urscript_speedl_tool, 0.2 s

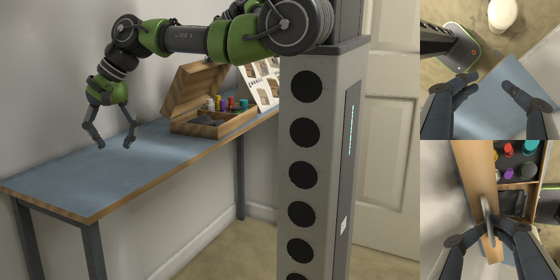R -4 189 1453, -39 92 3, 78 35 -53, 0, tips 0 -5 143, 12 1 145, -12 2 145. L -228 281 823, 0 100 1, -99 0 -12, 40, tips 0 29 146, 12 -28 147, -12 -27 147. Base. Camera 443, -1 33 94, 100 4 0

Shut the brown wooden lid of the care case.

speedl(in_tool([-0.001, 0.064, 0.004, 0.02, -0.03, -0.02]), a=5) # right
rq_move(255) # right
set_thumb([0.000, 0.000, 0.000]) # right
set_index([0.000, 0.000, 0.000]) # right
set_middle([0.000, 0.000, 0.000]) # right
speedl(in_tool([0.000, 0.000, 0.000, 0.00, 0.00, 0.00]), a=5) # left
rq_move(176) # left
set_thumb([0.000, 0.000, 0.000]) # left
set_index([0.000, 0.000, 0.000]) # left
set_middle([0.000, 0.000, 0.000]) # left
set_base([0.000, 0.000, 0.00])
